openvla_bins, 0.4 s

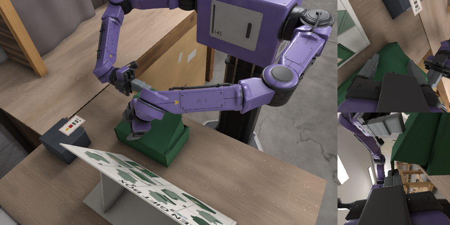R -77 -80 884, 83 38 -42, -2 75 66, 5. L -126 39 820, -40 30 87, -13 -95 27, 80. Camera 737, -6 -66 -75

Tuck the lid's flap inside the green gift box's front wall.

126 137 133 78 105 152 0 128 128 128 128 128 128 218
